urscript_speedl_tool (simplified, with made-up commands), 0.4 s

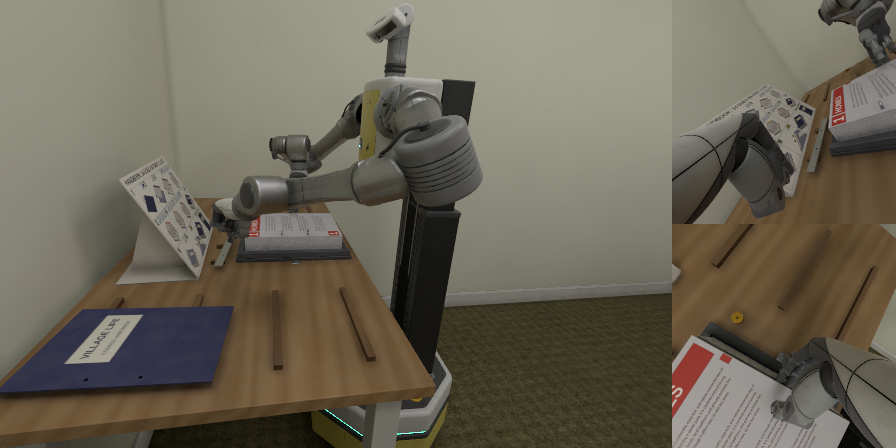R -135 333 1153, 8 70 -71, -7 71 70, 28, tips 15 31 134, 25 75 136, 6 77 135, -11 43 71. L -248 307 777, -26 93 26, 65 37 -66, 0, tips 22 -47 87, 19 -50 134, 6 -47 80, -11 -43 72. Base. Camera 1180, 2 31 95, 100 -6 0

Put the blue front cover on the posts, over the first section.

right: speedl(in_tool([0.020, -0.023, -0.076, -0.17, 0.00, 0.00]), a=5)
right: rq_move(192)
right: set_thumb([0.000, 0.000, 0.000])
right: set_index([0.000, -0.002, 0.000])
right: set_middle([0.002, -0.010, 0.000])
right: set_ring([0.000, 0.000, 0.000])
left: speedl(in_tool([0.000, 0.000, 0.000, 0.00, 0.00, 0.00]), a=5)
left: rq_move(255)
left: set_thumb([0.000, 0.000, 0.000])
left: set_index([0.000, 0.000, 0.000])
left: set_middle([0.000, 0.000, 0.000])
left: set_ring([0.000, 0.000, 0.000])
set_base([0.000, 0.000, 0.000])
